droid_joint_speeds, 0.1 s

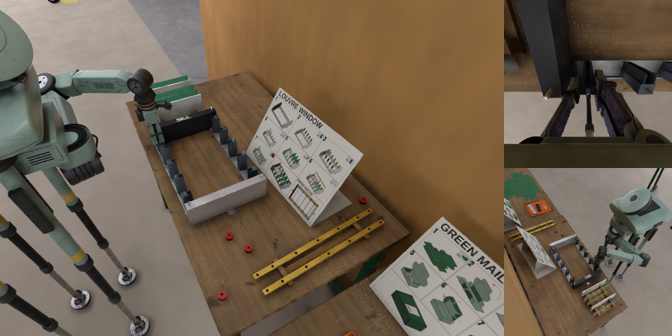R joints -101 101 68 137 66 97 -39, 489 149 77, 0 0 -100, -1 -100 0, 21. Torso joints 607. Base. Camera 390 -849 871, 32 61 -72, 88 -47 0

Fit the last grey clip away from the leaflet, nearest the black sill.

[0.00, -0.01, 0.01, 0.01, 0.01, 0.00, 0.00, 0.70, 0.001, 0.000, 0.000, 0.00]
